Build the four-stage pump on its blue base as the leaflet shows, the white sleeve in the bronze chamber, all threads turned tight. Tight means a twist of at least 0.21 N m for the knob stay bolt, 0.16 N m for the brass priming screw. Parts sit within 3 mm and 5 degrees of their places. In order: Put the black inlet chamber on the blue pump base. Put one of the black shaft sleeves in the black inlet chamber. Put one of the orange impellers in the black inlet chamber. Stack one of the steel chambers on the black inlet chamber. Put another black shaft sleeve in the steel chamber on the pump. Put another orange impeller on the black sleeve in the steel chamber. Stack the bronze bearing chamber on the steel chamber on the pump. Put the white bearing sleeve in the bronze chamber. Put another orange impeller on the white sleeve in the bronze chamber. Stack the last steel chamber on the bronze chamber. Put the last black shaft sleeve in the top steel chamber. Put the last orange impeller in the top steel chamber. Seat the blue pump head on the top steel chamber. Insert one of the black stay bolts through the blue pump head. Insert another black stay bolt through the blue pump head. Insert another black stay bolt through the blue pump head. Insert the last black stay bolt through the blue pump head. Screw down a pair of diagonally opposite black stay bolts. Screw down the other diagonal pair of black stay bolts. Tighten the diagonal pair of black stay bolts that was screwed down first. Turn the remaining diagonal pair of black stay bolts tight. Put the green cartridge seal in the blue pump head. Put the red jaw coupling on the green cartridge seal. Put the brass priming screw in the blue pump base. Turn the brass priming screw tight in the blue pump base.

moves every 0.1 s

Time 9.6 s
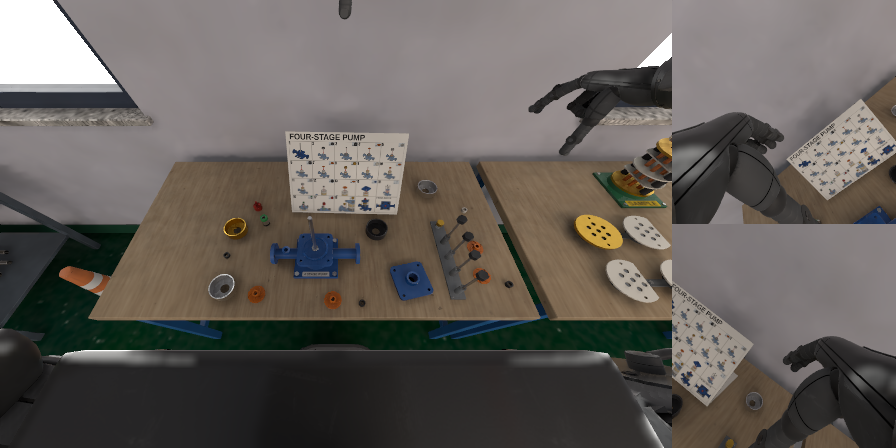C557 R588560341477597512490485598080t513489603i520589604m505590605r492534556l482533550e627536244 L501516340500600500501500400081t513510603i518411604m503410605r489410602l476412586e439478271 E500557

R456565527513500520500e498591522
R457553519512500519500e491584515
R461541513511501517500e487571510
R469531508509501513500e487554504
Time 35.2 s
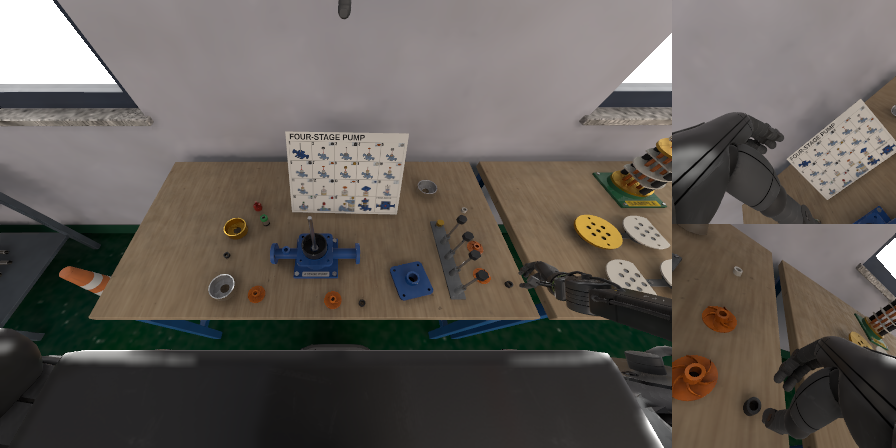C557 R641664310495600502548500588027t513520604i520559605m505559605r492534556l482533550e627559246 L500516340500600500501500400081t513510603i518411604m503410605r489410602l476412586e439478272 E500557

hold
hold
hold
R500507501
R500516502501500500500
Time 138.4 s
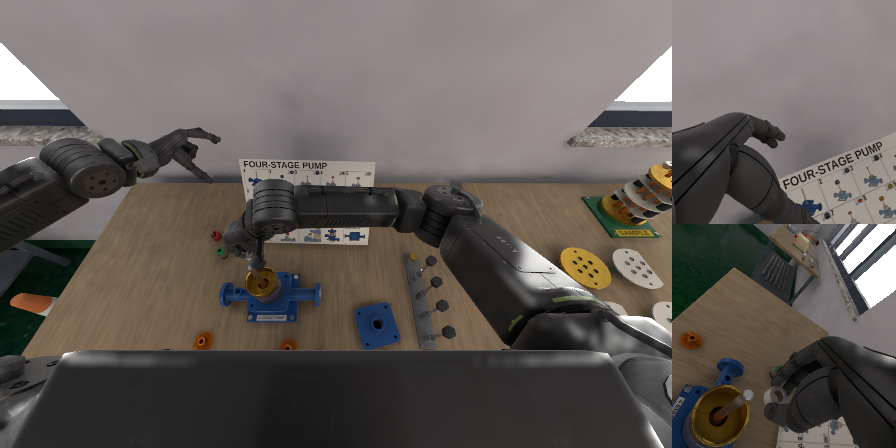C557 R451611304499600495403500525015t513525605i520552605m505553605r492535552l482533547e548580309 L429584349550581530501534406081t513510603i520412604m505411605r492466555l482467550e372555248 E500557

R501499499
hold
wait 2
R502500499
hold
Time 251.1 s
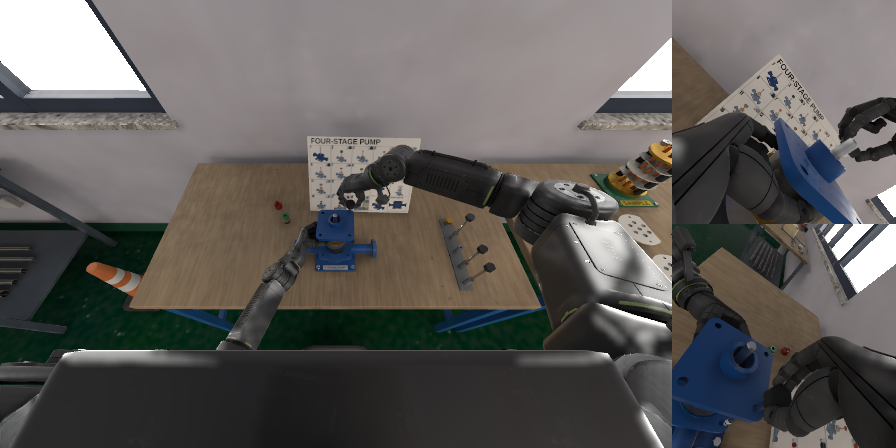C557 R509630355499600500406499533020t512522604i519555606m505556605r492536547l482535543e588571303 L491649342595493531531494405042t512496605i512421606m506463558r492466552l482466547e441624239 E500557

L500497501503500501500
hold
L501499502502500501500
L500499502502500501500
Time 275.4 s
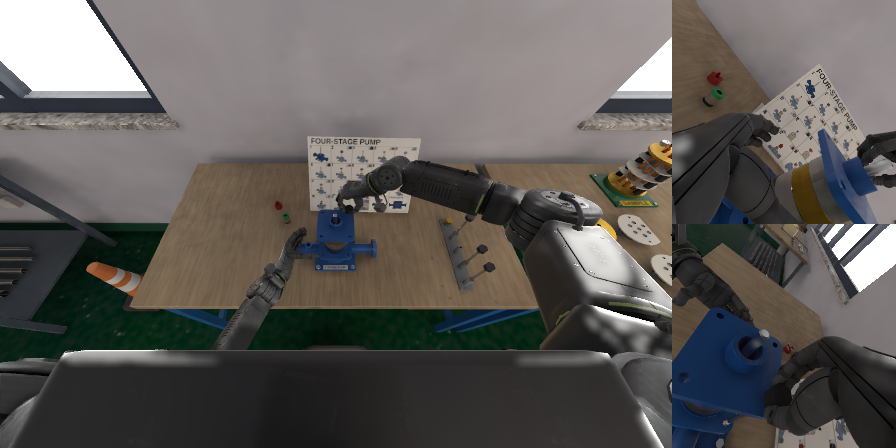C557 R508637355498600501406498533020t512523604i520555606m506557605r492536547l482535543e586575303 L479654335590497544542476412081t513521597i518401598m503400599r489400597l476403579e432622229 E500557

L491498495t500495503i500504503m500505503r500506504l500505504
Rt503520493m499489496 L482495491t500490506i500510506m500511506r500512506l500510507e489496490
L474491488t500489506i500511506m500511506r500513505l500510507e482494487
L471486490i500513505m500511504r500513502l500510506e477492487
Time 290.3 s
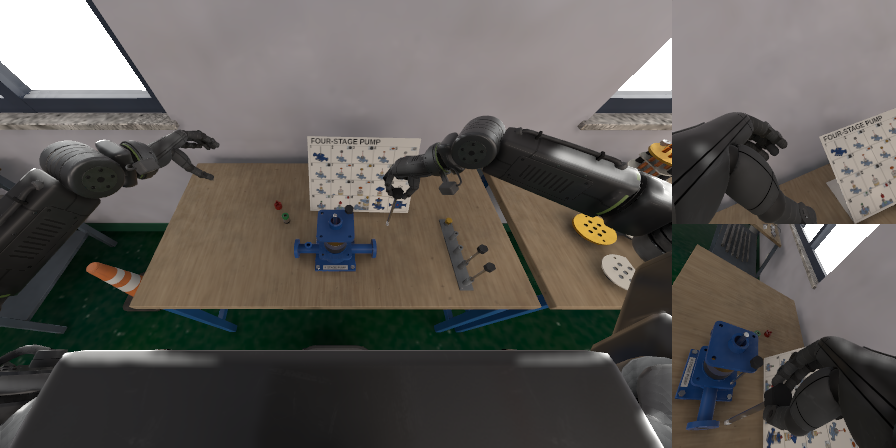C557 R533603342500600500413500550020t513523604i520554606m505557605r491535547l482535543e614558284 L428584349549582530501534406065t512500604i518422605m503422605r489421602l477420590e376574247 E500557

R432492482500487501500e467502538
R434493483500488500500
R442494484500489500500
R453494487500491500500
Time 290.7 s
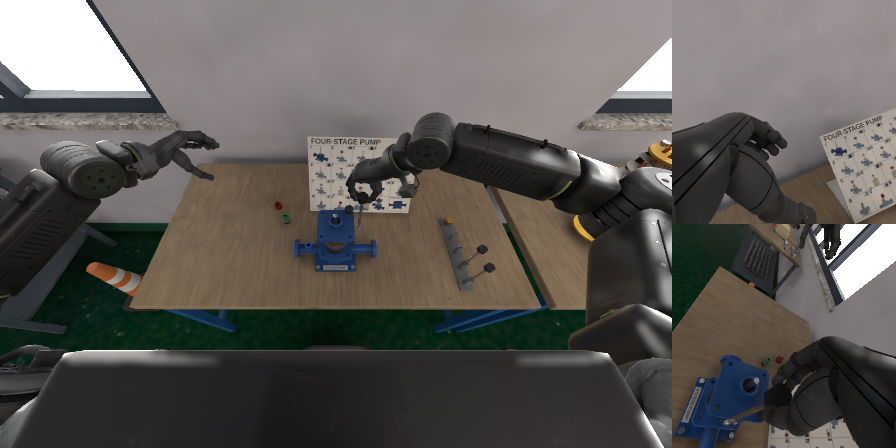C557 R512601337501600500407501537020t513523604i520554606m505557605r491535547l482535543e603559296 L428585349549582530501534406065t512500604i518422605m503422605r489421602l477420590e376574247 E500557

R468495491500493501500
R483497495
R494499497
hold
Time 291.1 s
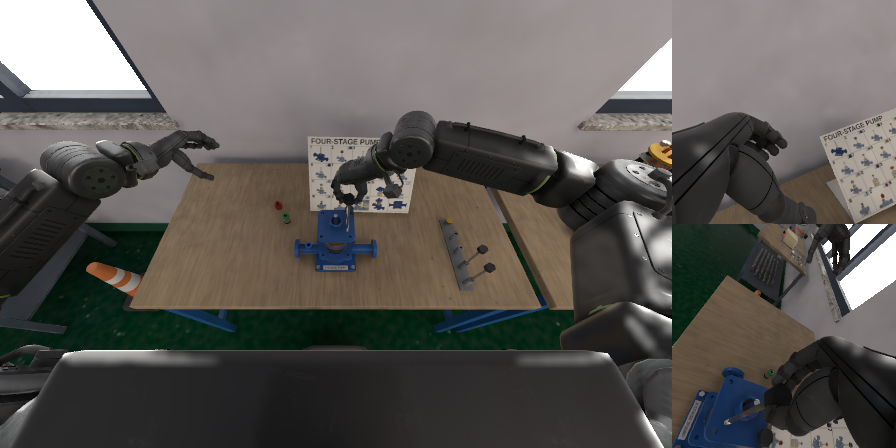C557 R506601335500600500406500533020t513523604i520554606m505557605r491535547l482535543e597560300 L428585349549581530501534406065t512500604i518422605m503422605r489421602l477420590e376574247 E500557

hold
hold
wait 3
R502499499
hold
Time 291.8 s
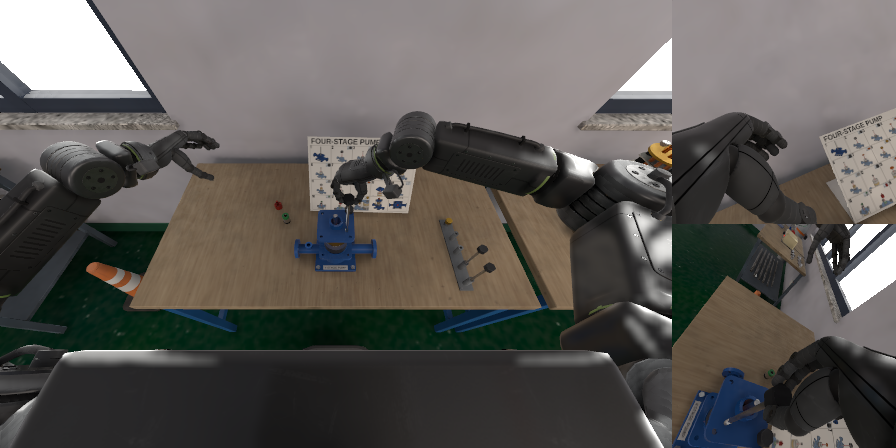C557 R506601335500600500406500533020t513523604i520554606m505557605r491535547l482535543e597560300 L428585349549581530501534406065t512500604i518422605m503422605r489421602l477420590e376574247 E500557

hold
hold
R506503495
R511506492500500501500
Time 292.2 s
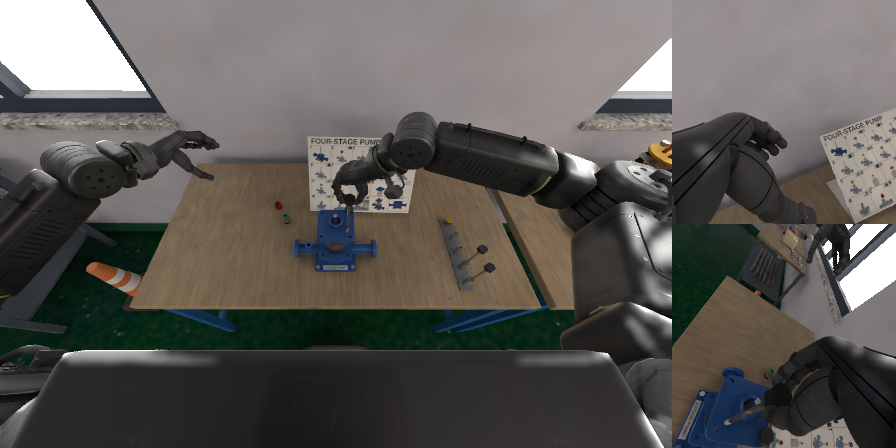C557 R507601335500600500406500533020t513523604i520554606m505557605r491535547l482535543e598560300 L428585349549581530501534406065t512500604i518422605m503422605r489421602l477420590e376574247 E500557

R512508492
R509508494
R505508496499500501500
R502507498
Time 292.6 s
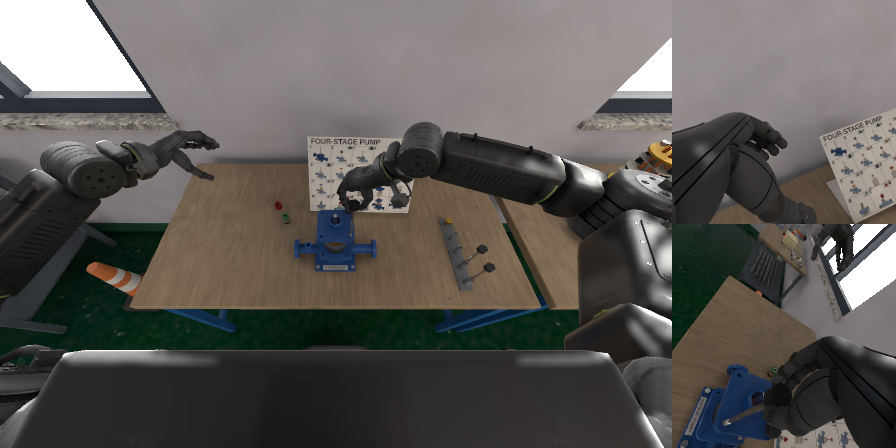C557 R509604333499600500406499533020t513523604i520554606m505557605r491535547l482535543e601562298 L428585349549582530501534406065t512500604i518422605m503422605r489421602l477420590e376574247 E500557

R501507499
R500506499
hold
hold
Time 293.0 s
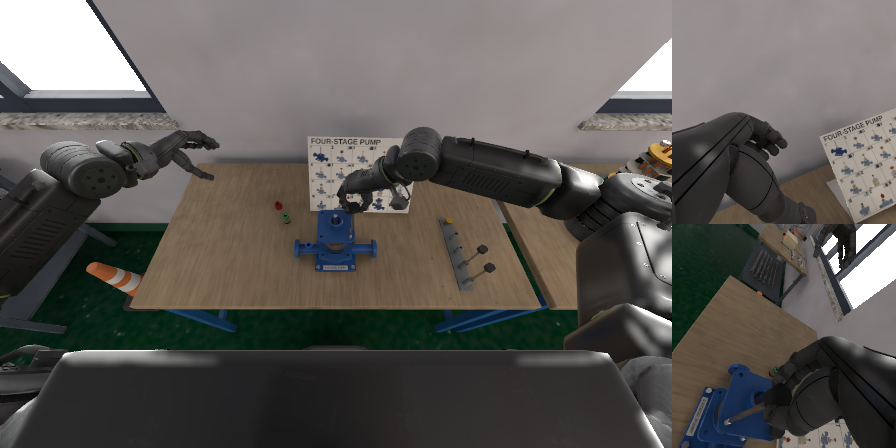C557 R509606333498600499406499533020t513523604i520554606m505557605r491535547l482535543e601563297 L428585349549581530501534406065t512500604i518422605m503422605r489421602l477420590e376574247 E500557

hold
hold
R501511499
R501523499
R501534498
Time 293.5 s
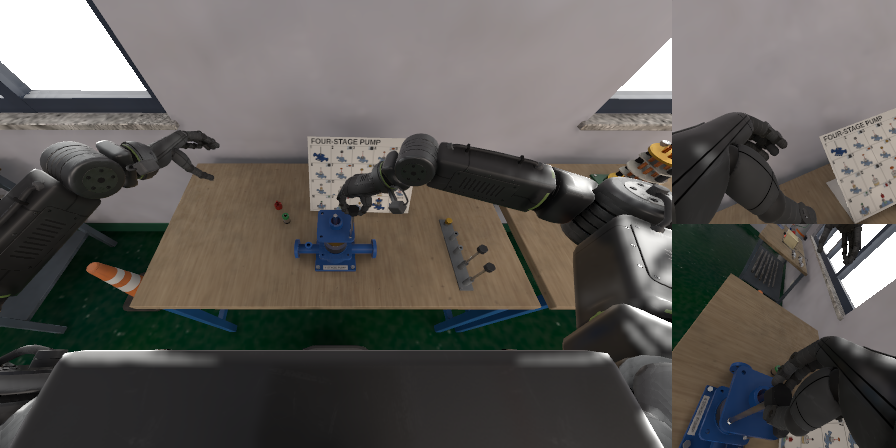C557 R509611333498600499406499533020t513523604i520554606m505556605r491535547l482535543e601564297 L428585349549582530501534406065t512500604i518422605m503422605r489421602l477420590e376574247 E500557

R501539498501500500500e496516498
R501542498e496516498
R501543498
R500538498
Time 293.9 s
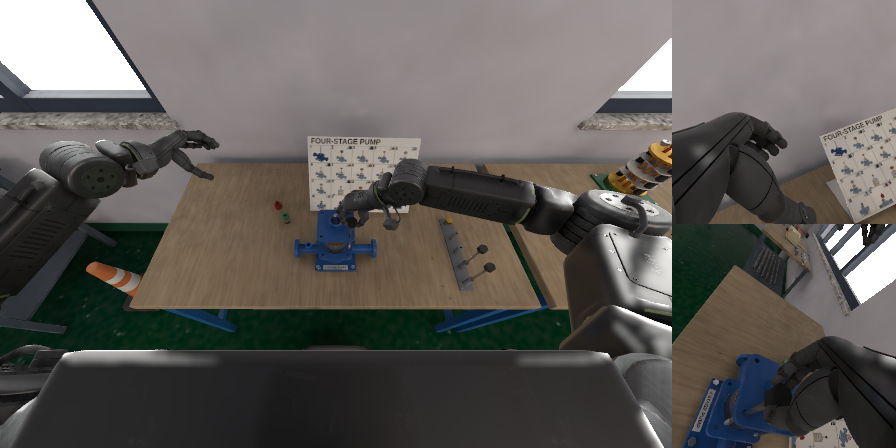C557 R509624333498600500406499533020t513523604i520554606m505556605r491535547l482535543e599569296 L428584349549582530501534406065t512500604i518422605m503422605r489421602l477420590e376574247 E500557

R500532498
R500521499
hold
hold
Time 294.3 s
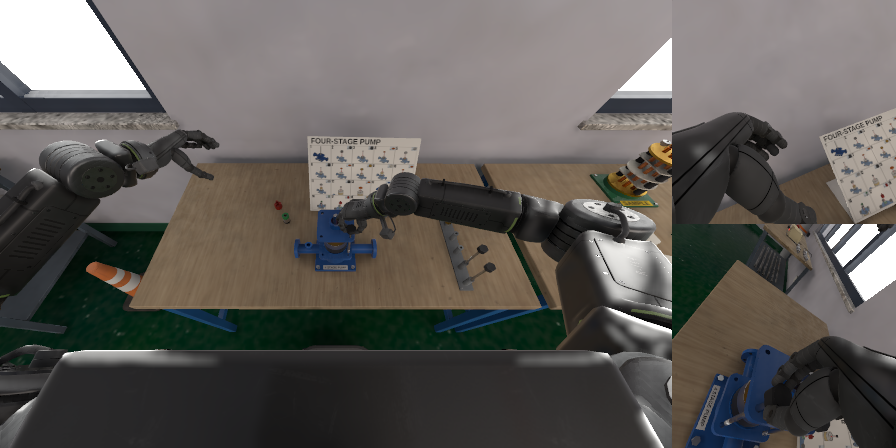C557 R509631333498600500406499533020t513523604i520554606m505556605r491535547l482535543e598574295 L428584349549582530501534406065t512500604i518422605m503422605r489421602l477420590e376574247 E500557

hold
hold
R501504499
R502508499
R501511499
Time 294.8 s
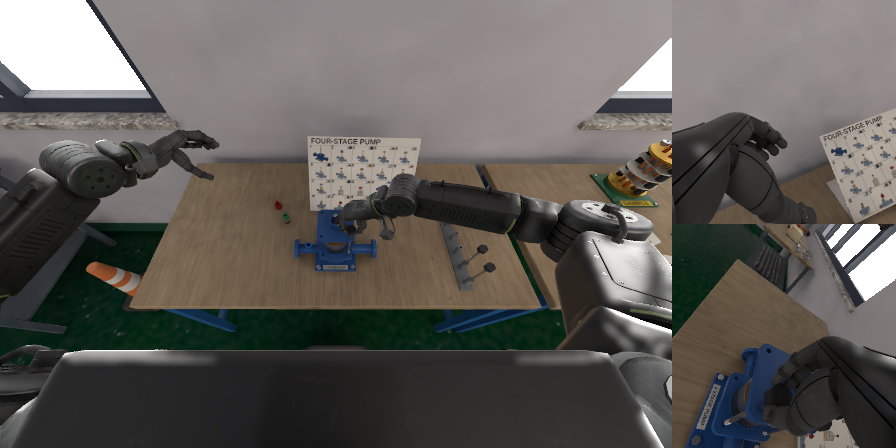C557 R509633333498600500406498533020t513523604i520554606m505556605r491535547l482535543e598574295 L428584349549582530501534406065t512500604i518422605m503422605r489421602l477420590e376574247 E500557

R501511499
R501509499
R501507499
R501506499
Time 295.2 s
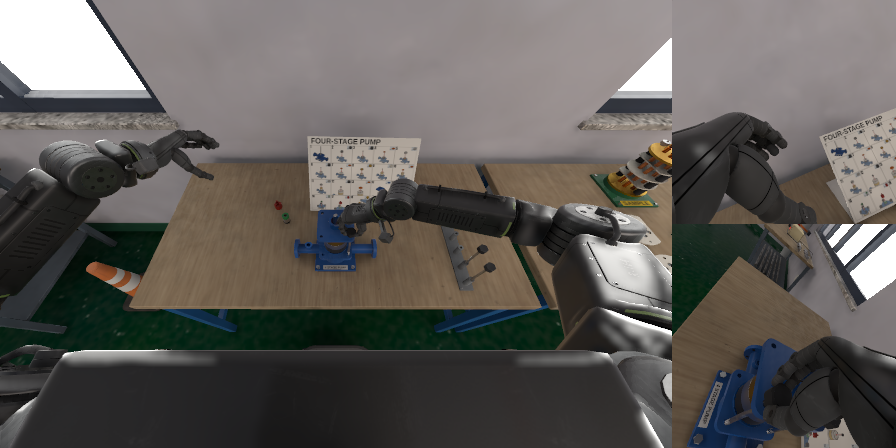C557 R509636333498600500406499533020t513523604i520554606m505556605r491535547l482535543e597576295 L428584349549582530501534406065t512500604i518422605m503422605r489421602l477420590e376574247 E500557

R500505498
R501504498
Rt501519494i498487496m500489496r500501500
hold
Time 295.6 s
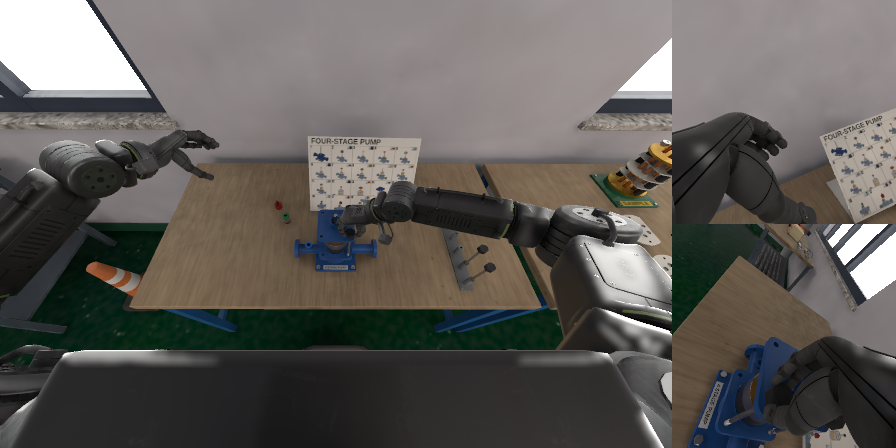C557 R509637333498600500406498533019t513524604i520555606m505557605r491536547l482535543e597577295 L428584349550581530501534406065t512500604i518422605m503422605r489421602l477420590e376574247 E500557

R502501499
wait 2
Rt501510498i499493498m500494498
Rt500501500i500501500m500499500
Rt500499500m500501500
Rt500499500i500502500m500502500
Rt500498500i500502500m500502500
Rt500497500i500502500m500502500
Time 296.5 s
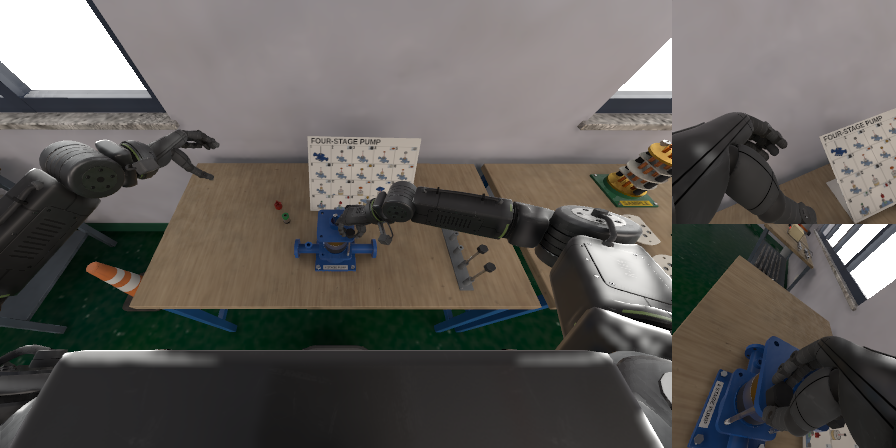C557 R509638333498600500406498533024t513522604i521557606m505560605r491536547l482535543e597577295 L428584349549581530501534406065t512500604i518422605m503422605r489421602l477420590e376574247 E500557

Rt500495500i499507500m500505500r500498502l500499503
Ri499506499r500498503
Ri499504499m500502500r500498505l500498505
Rt500498500m500499500
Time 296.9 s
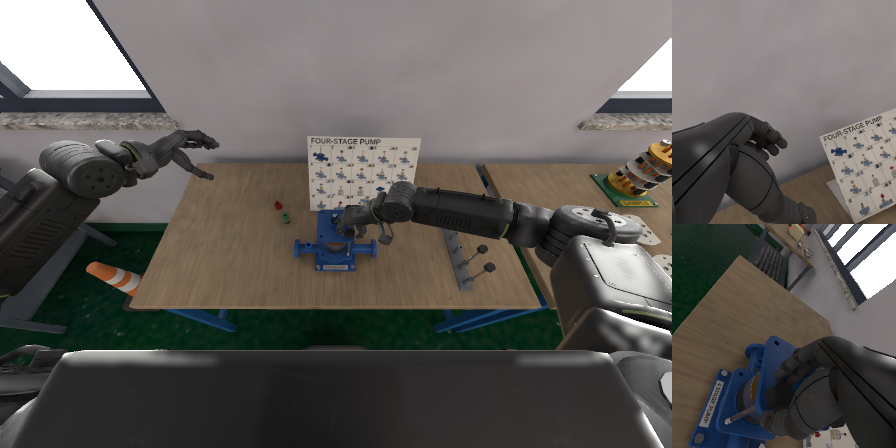C557 R509638333498600500406498533034t513517604i520563605m505565605r491534550l481534546e597577295 L428584349549581530501534406065t512500604i518422605m503422605r489421602l477420590e376574247 E500557

R501494499i500499500l500500502
R501483499r500500502l501500501
R501471499l501500501
R500462498500500501500r500500502
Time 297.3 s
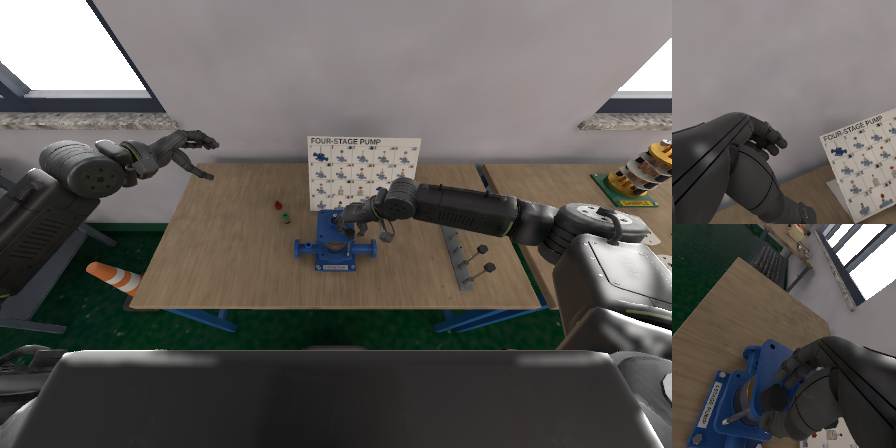C557 R509634333498600500406498533034t513516604i520562605m505563605r491534553l482533548e598575295 L428584349549581530501534406065t512500604i518422605m503422605r489421602l477420590e376574247 E500557

R508460498500502501500t500498500i500502500m500502500r500500502l500500501
R521461498500504500500l500500501
R538472497500507500500l500500501e529478481
R554489496500510500500
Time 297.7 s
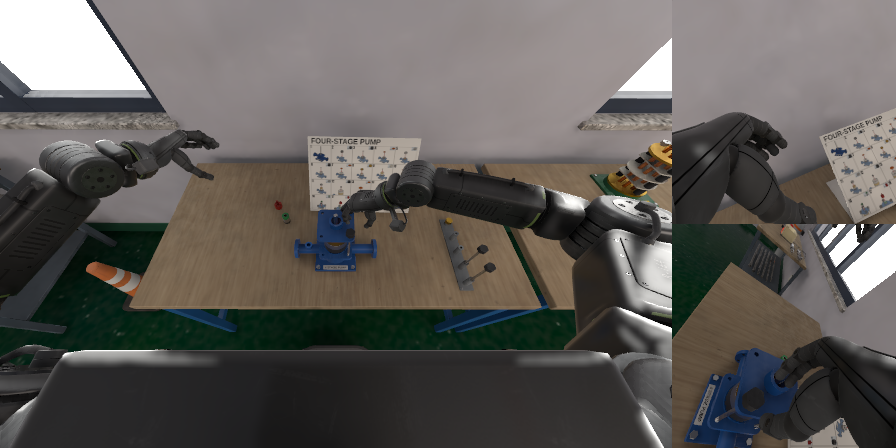C557 R515621333498600500407498536037t513515604i520564605m505565605r492534555l482533550e604569292 L428584349550581530501534406065t512500604i518422605m503422605r489421602l477420590e376574247 E500557

R564503495499512500500
R569511495499513500500
R569514495499513499500
R569515496500513499500
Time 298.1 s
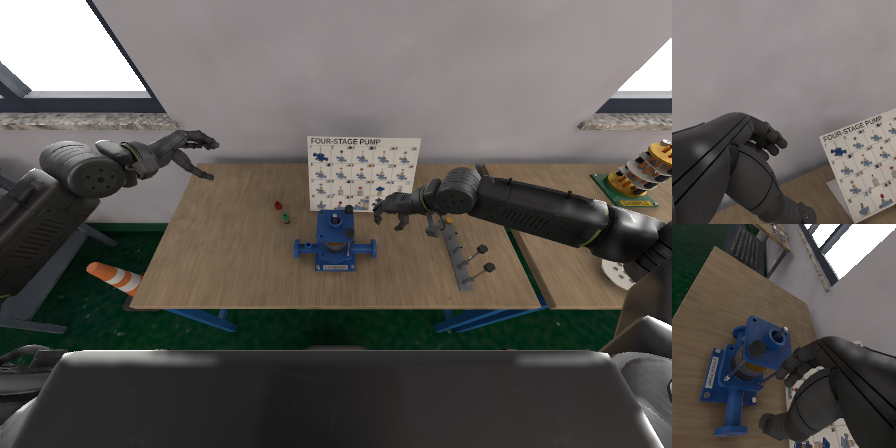C557 R536623332498600500413498549037t513514604i520564605m505565605r492534555l482533550e616565279 L428584349549581530501534406065t512500604i518422605m503422605r489421602l477420590e375574247 E500557

R569514496500513499500
R569514496500513499500
R569514495500514499500
R569514495500514499500
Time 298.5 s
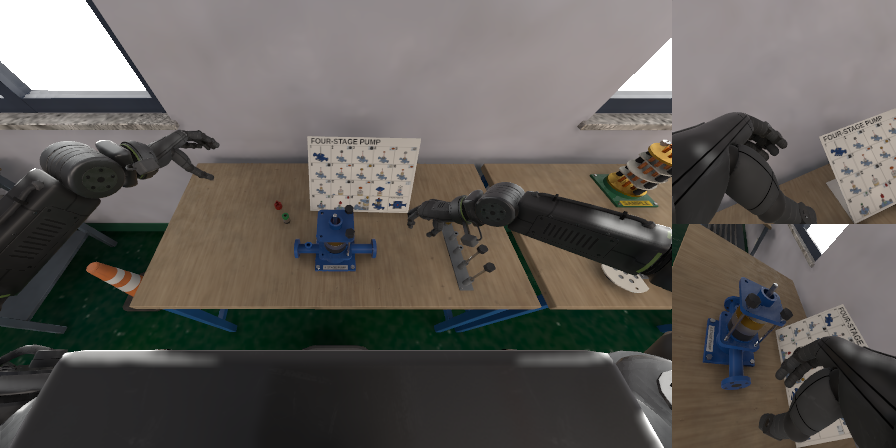C557 R559628332498600500422498562037t513514604i520564605m505565605r492534555l482533550e624560264 L428584349549581530501534406065t512500604i518422605m503422605r489421602l477420590e376574247 E500557

R569514496500514499500
R569514496499513499500
R569514496499513499500
R569514496500513499500
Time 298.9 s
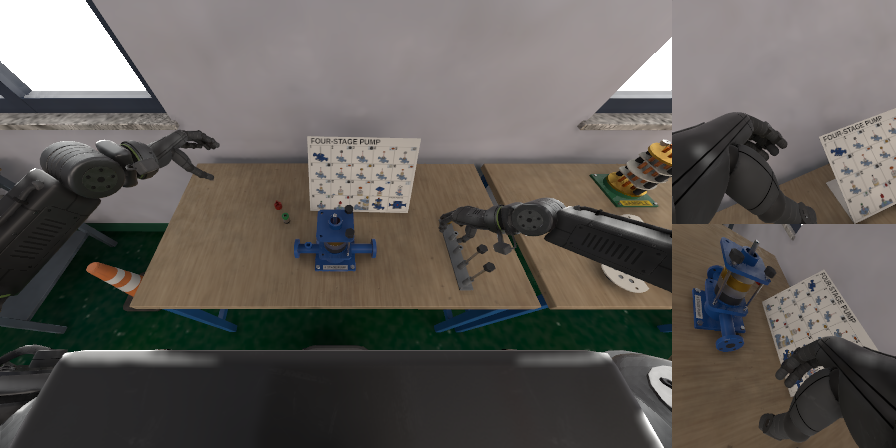C557 R582633331499600500432499573037t513514604i520564605m505565605r492534555l482533550e627556255 L428584349549582530501534406065t512500604i518422605m503422605r489421602l477420590e375574248 E500557

R568513496500514499500
R565512495500513499500
R557511496500512499500
R547509496500509499500
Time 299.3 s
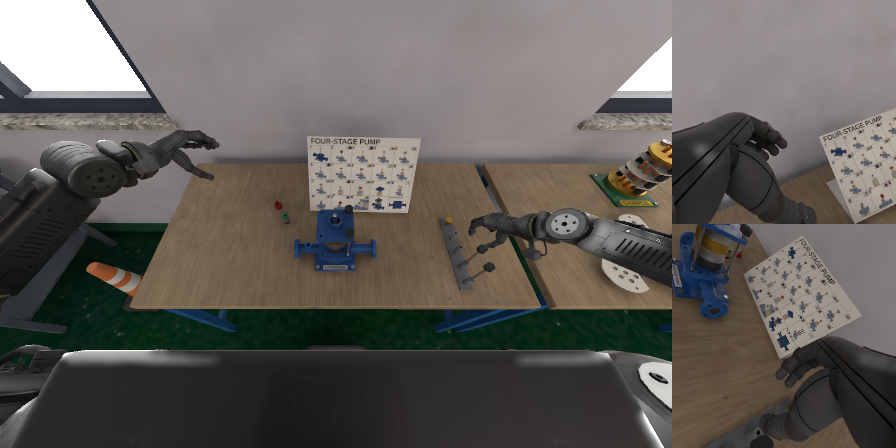C557 R603638330499600500444500583037t513514604i520564605m505565605r492534555l482533550e628554250 L428584349549582530501534406065t512500604i518422605m503422605r489421602l477420590e375574248 E500557

R533506498500506499500
R518503498
hold
hold
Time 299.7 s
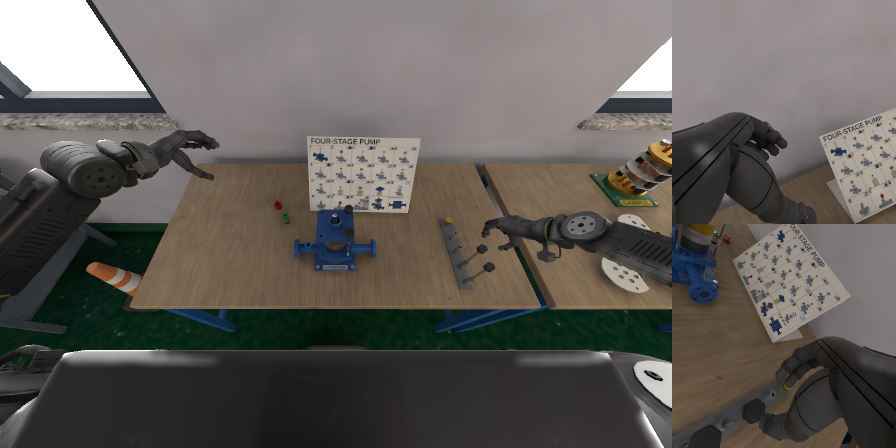C557 R612639330500600500448500586037t513514604i520564605m505565605r492534555l482533550e628554250 L428584349549582530501534406065t512500604i518422605m503422605r489421602l477420590e375574248 E500557

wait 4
R499499499
hold
hold
R499500499
hold
hold
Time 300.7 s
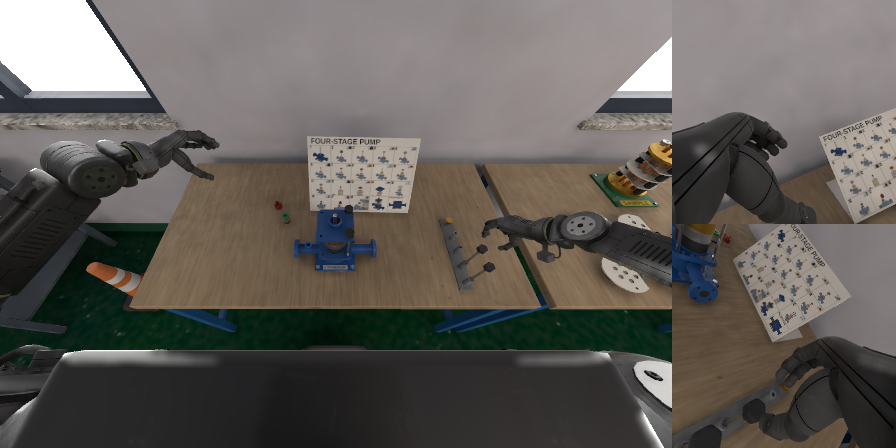C557 R612639330500600500448500586037t513514604i520564605m505565605r492534555l482533550e628554250 L428584349549582530501534406065t512500604i518422605m503422605r489421602l477420590e375574248 E500557

R501508501500501500500
R502517502
R502525503
R502528502
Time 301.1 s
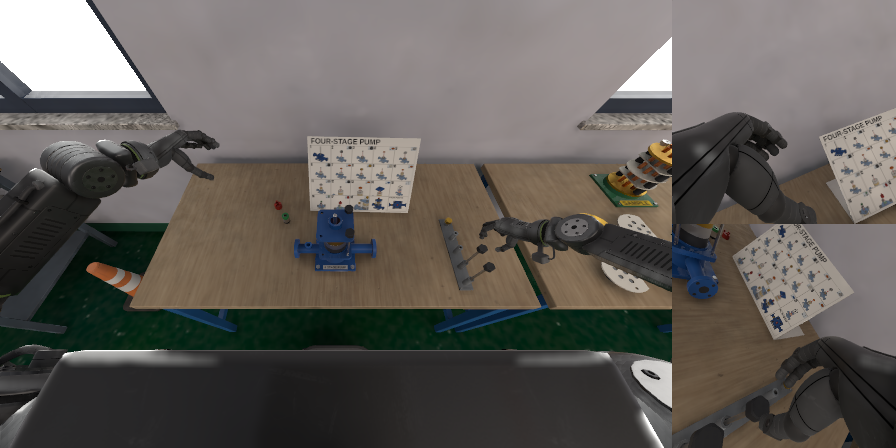C557 R612644331500600500449500586037t513514604i520564605m505565605r492534555l482533550e628557252 L428584349549582530501534406065t512500604i518422605m503422605r489421602l477420590e375574248 E500557

R501526501e496513513
R501523500e496511511
R500518500e496509510
R500514499
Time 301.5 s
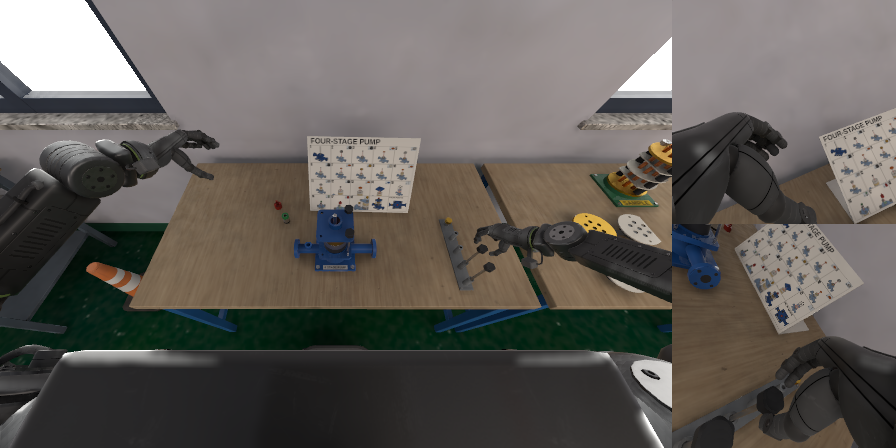C557 R612652331500600500449500586037t513514604i520564605m505565605r492534555l482533550e626561256 L428584349549582530501534406065t512500604i518422605m503422605r489421602l477420590e375574248 E500557

hold
hold
hold
R500500499t500503500i500498500m500497500
Rt500505500i500495500m500495500
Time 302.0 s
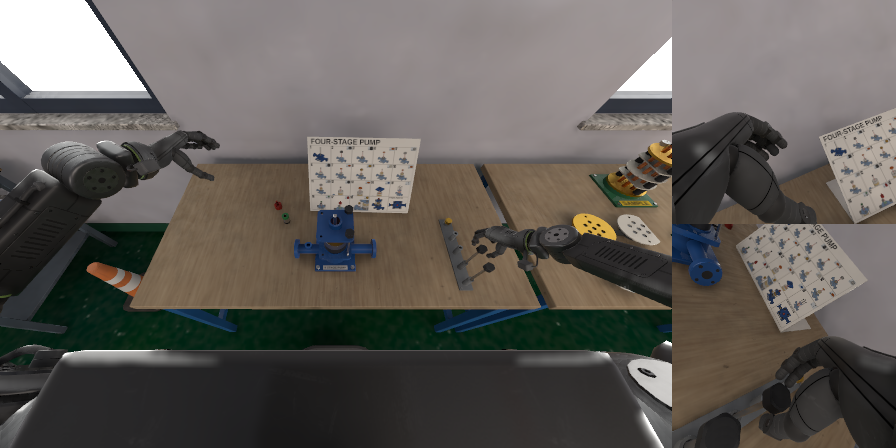C557 R612655331500600500449500586037t513515604i520564605m505564605r492534555l482533550e626562256 L428585349549582530501534406065t512500604i518422605m503422605r489421602l477420590e375574247 E500557

Rt500505500m500495500
Rt500505500i500496500m500495500
Rt500504500i500496500m500495500
Rt500504500i500496500m501495500
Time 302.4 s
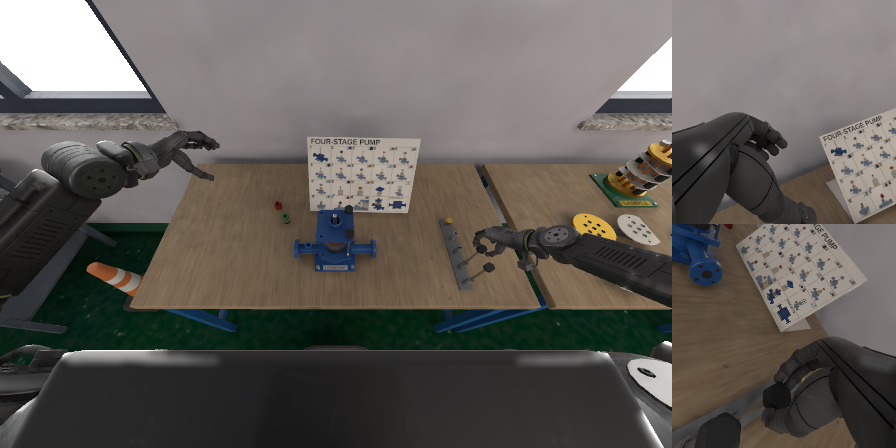C557 R612655331500600500449500586025t513520604i520559605m505558606r492534555l482533550e626563256 L428585349549582530501534406065t512500604i518422605m503422605r489421602l477420590e375574247 E500557

Rt500504500i500496500m501494500
Rt500499500i500495500m500500499
Rt500506499i500498500m500497499
Rt501514496i499496498m499494497r500500498l500500498
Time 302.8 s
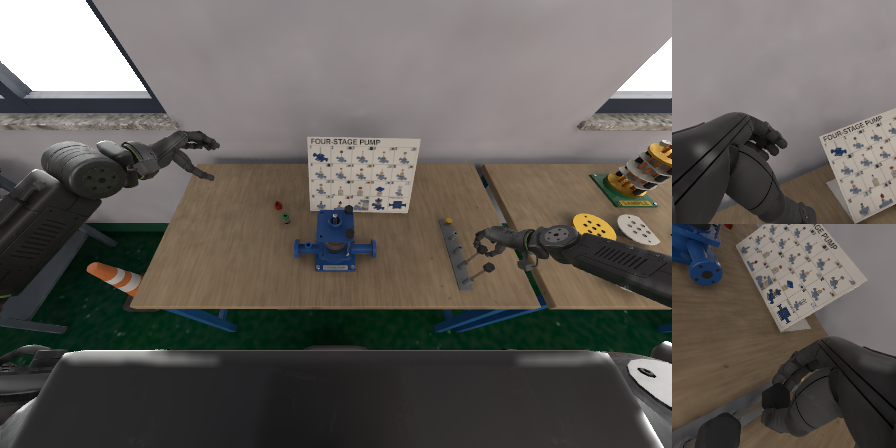C557 R613655331500600500449500586024t513519605i520555606m505556605r492534555l482533550e626563257 L428585349549582530501534406065t512500604i518422605m503422605r489421602l477420590e375574248 E500557

Rt502521494i499494498m500491497l501500498
Rt501516495i499494498m500493497r500500497
Rt501515496i499493498m500492497l501501498
Ri499492498m499491497r500500498
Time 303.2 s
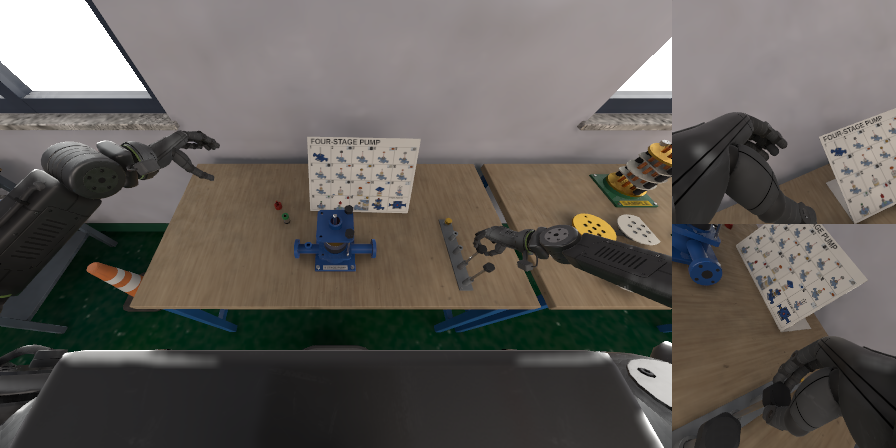C557 R612655331500600500449500586021t513522604i520556605m505556605r492534552l482533547e626563256 L428585349549582530501534406065t512500604i518422605m503422605r489421602l477420590e375574247 E500557

Rt501515496r500500498l500500498
Rt501516495r500500498l500500498
Rm500491497r500500498
Rt501517495i499492498r500500498l500500498
Rr500501498
R499493499t501518495i499491498l500501498
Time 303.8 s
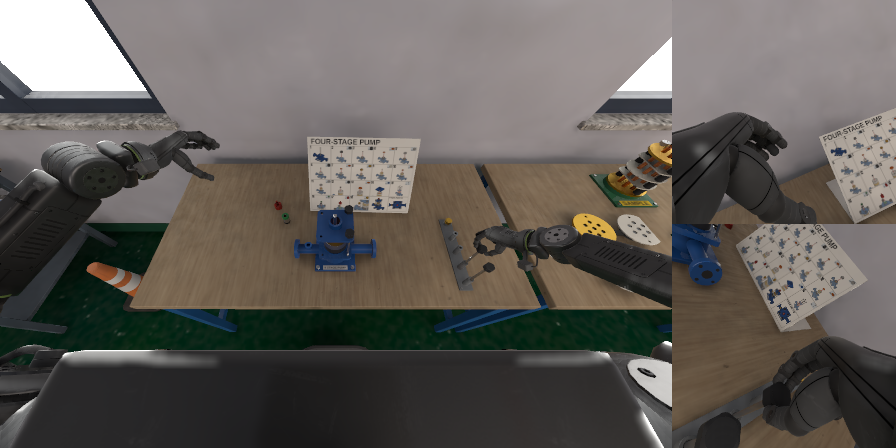C557 R612655331500600500449500586021t513522604i520556605m505556605r492534549l482534544e626563256 L428585349549582530501534406065t512500604i518422605m503422605r489421602l477420590e375574247 E500557

R499482499m500490496
R499469499t501519494r500501499
R500461499i499491497
R497456498
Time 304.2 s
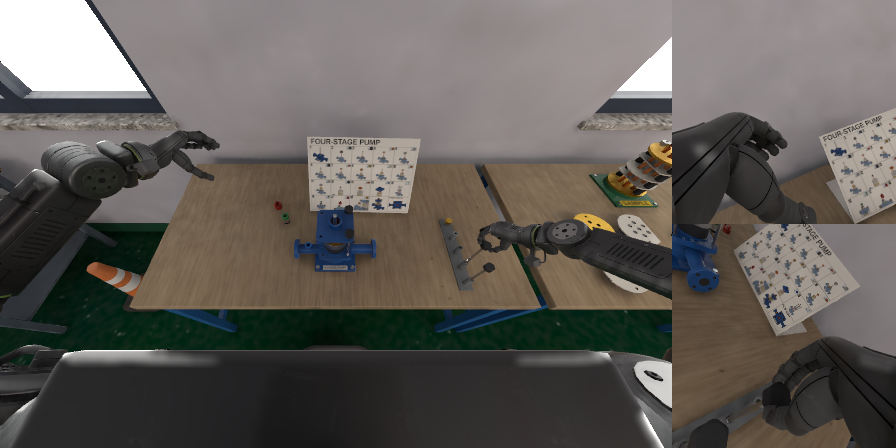C557 R612647331500600500449500586021t513522604i520556605m505556605r492535548l482535543e627558253 L428585349549582530501534406065t512500604i518422605m503422605r489421602l477420590e375574247 E500557

R491456498501498500500t501521493i499490497m500489496r500501499
R479458497501496500500
R463463496500493500500
R451465494500490501500
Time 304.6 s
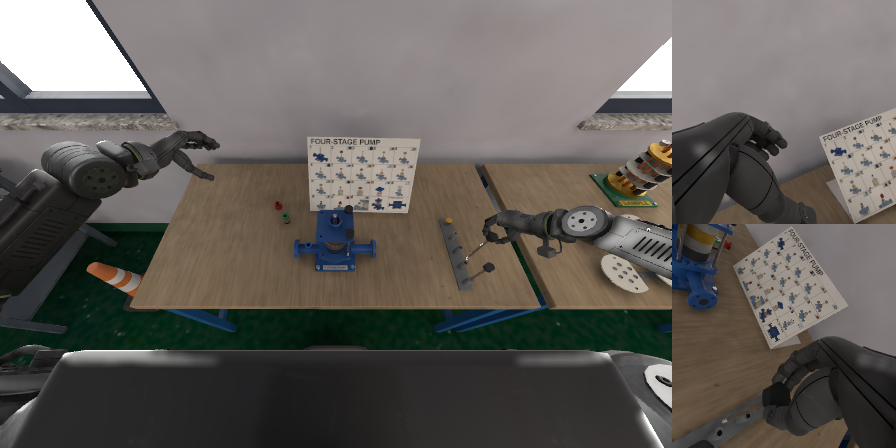C557 R607633331501600501446500584020t513523604i520556605m506556605r492536547l482535543e628552248 L428585349549582530501534406065t512500604i518422605m503422605r489421602l477420590e375574248 E500557

R443466494500489501500
R441466493500488501500
R440466493500488500500
R440466493500488500500
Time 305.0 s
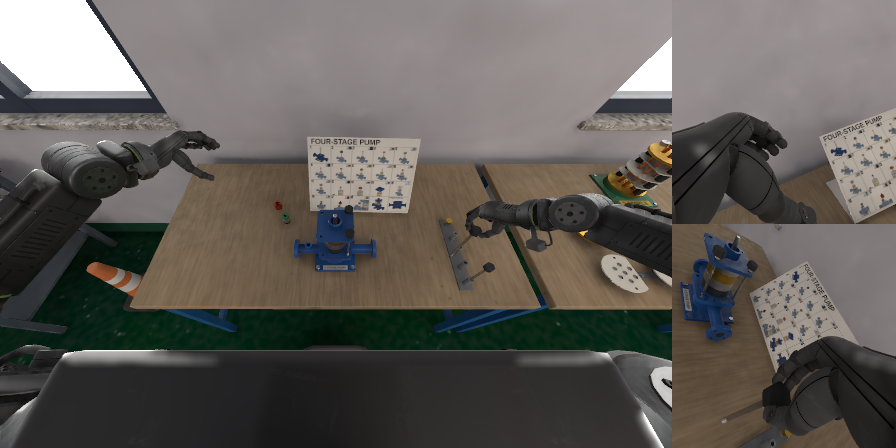C557 R588622329500600501436500576020t513523604i520556605m506556605r492536547l482535543e629550247 L428585349549582530501534406065t512500604i518422605m503422605r489421602l477420590e376574248 E500557

R439467492499488500500
R439467493499488501500
R440467492500488501500
R440466493500488501500
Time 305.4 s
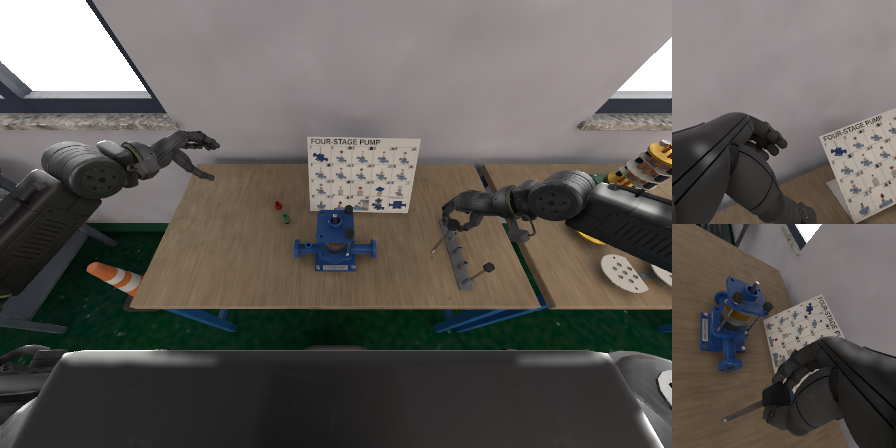C557 R568611326501600500426500567020t513523604i520556605m506556605r492536547l482535543e628552252 L428585349549582530501534406065t512500604i518422605m503422605r489421602l477420590e376574248 E500557

R440466492500488501500e493505533
R440466493500488501500e490506538
R441466492500488501500e486503543
R441467493500488500500
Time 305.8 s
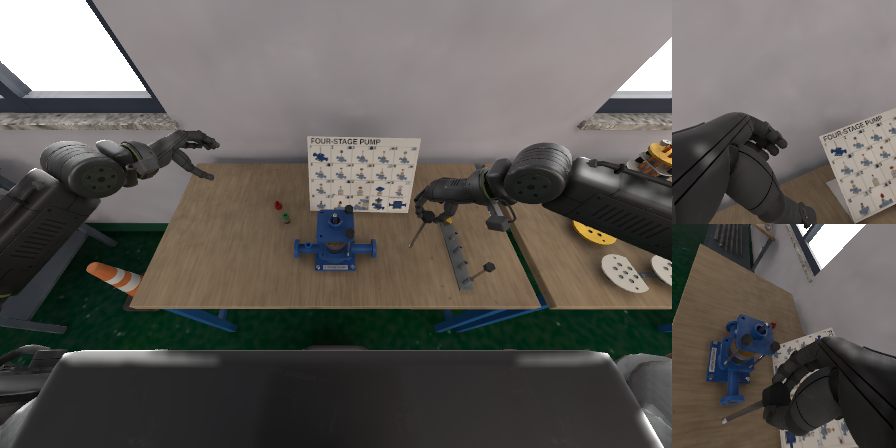C557 R548600324500600500417500556020t513523604i520556605m506556605r492536547l482535543e625554264 L428584349549582530501534406065t512500604i518422605m503422605r489421602l477420590e376574248 E500557

R440468494500487500500
R438472496500487500500
R436478500500487501500
R435486505500487501500
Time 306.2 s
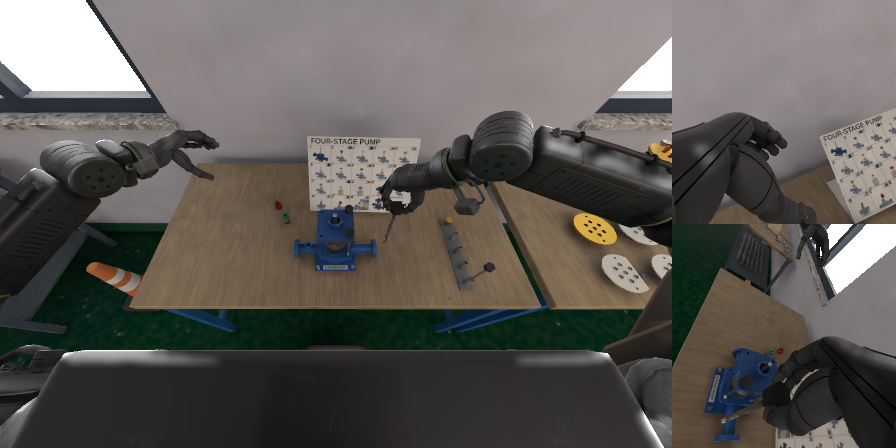C557 R528590323501600500410500543020t513523604i520556605m506556605r492536547l482535543e616555282 L428584349549582530501534406065t512500604i518422605m503422605r489421602l477420590e376574248 E500557

R435495510500487501500
R437505515500487501500e449506551
R439514520500488501500
R444521523501489501500
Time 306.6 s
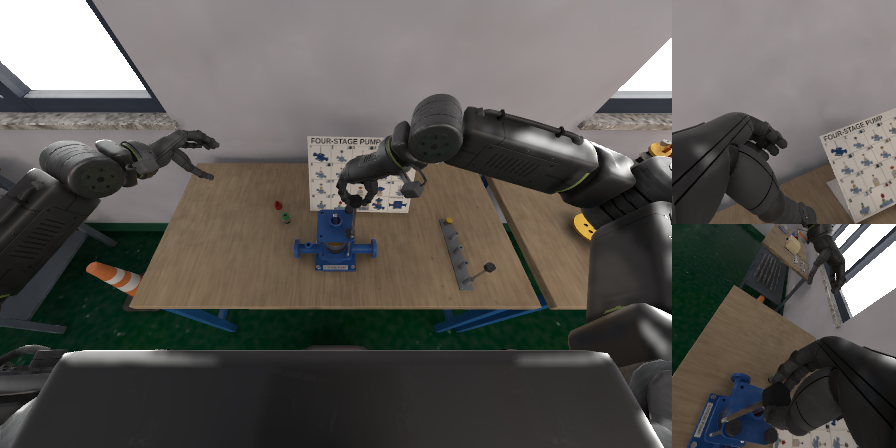C557 R507591327500600499404501529020t513523604i521556605m506556605r492536547l482535543e600557299 L428584349549582530501534406065t512500604i518422605m503422605r489421602l477420590e376574247 E500557

R448524524501490501500
R456524522501491501500
R465520518501493500500
R477514512501495500500t503521493i498490497
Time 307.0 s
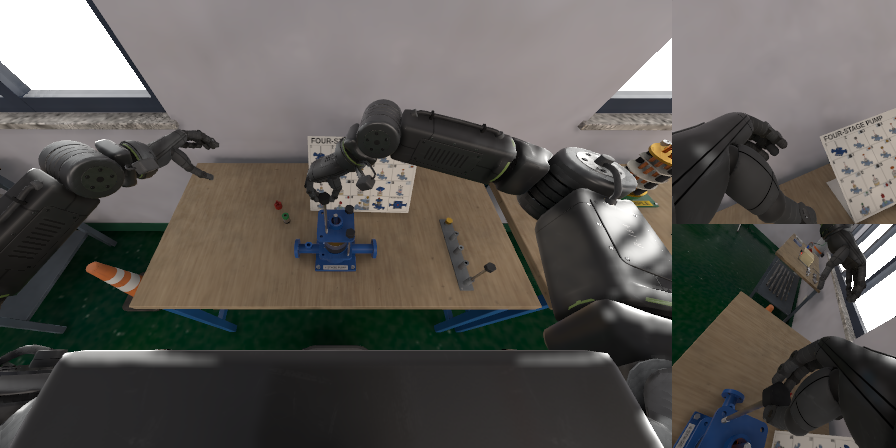C557 R491598334500600499402501519020t513523604i521556605m506556605r492536547l482535543e584561308 L428584349549582530501534406065t512500604i518422605m503422605r489421602l477420590e376574247 E500557

R488508506
hold
R501501500501500501500
hold
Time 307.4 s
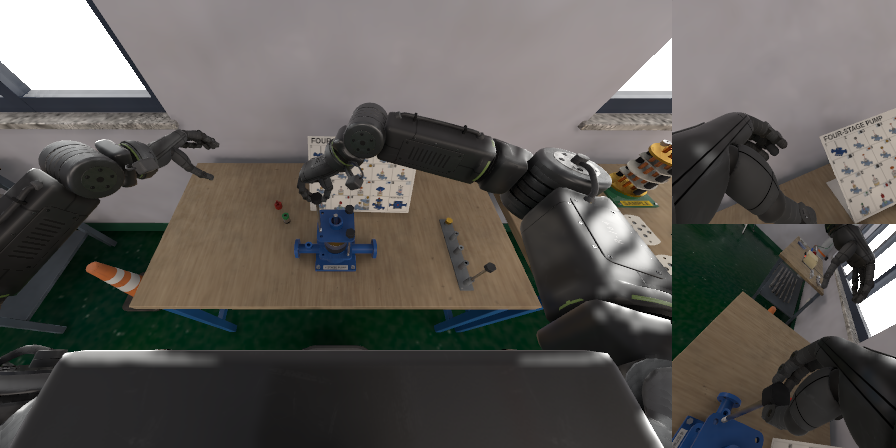C557 R487600336500600500401500516020t514522604i520556605m506556605r492536547l482535543e580562309 L429584349549582530501534406065t512500604i518422605m503422605r489421602l477420590e376574247 E500557

hold
hold
R501499499
R502499499
hold
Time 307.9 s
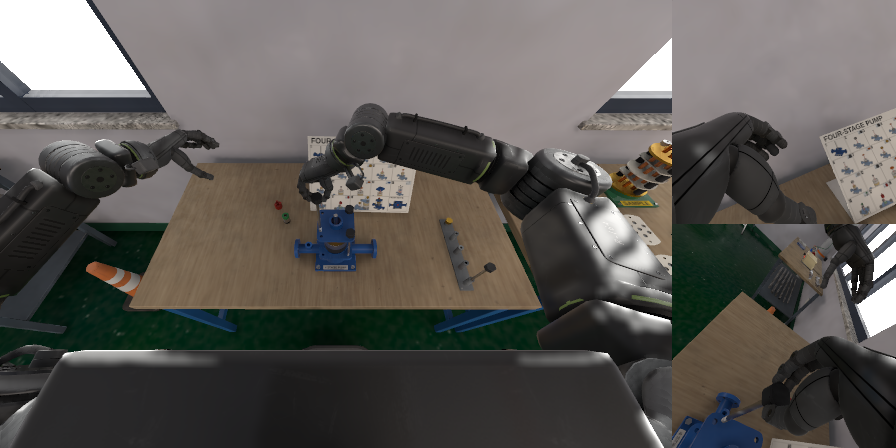C557 R487600336500600500401500516020t514522604i520556605m506556605r492536547l482535543e580562309 L428584349550581530501534406065t512500604i518422605m503422605r489421602l477420590e376574247 E500557

hold
R502499499
Rt500521493m499490496
hold
hold
